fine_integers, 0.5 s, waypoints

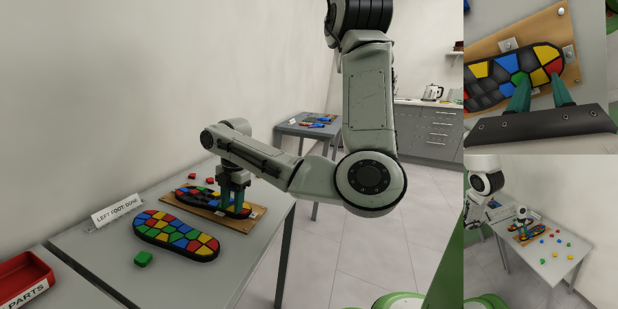R 577 86 41, 0 -1 -100, -95 31 0, 39. Base. Camera 361 640 414, 35 -88 -33, -92 -38 3
57708,8581,4120,18424,-25404,81,3868,0,0,0

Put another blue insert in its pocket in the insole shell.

60277,494,6221,17067,-26356,27,3868,6,0,0
